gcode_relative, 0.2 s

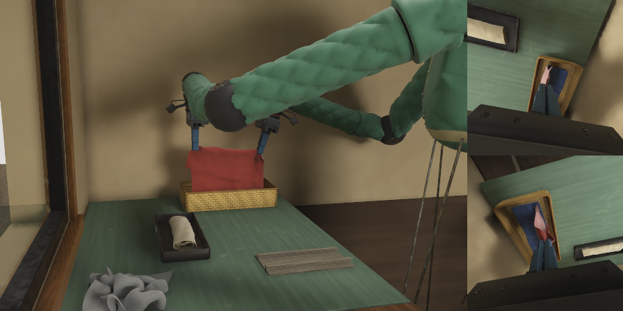R 707 -221 203, 23 18 -96, -62 79 0, 2. L 889 -79 222, 0 0 -100, 62 -79 0, 3. Base. Camera 141 1219 467, 41 -89 -18, -91 -42 1

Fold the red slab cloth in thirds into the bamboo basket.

T1 G91 G1 X0.0 Y0.0 Z0.0 A0.0 B0.0 C0.0 S3.4
T2 G91 G1 X0.0 Y0.0 Z0.0 A0.0 B0.0 C0.0 S4.0
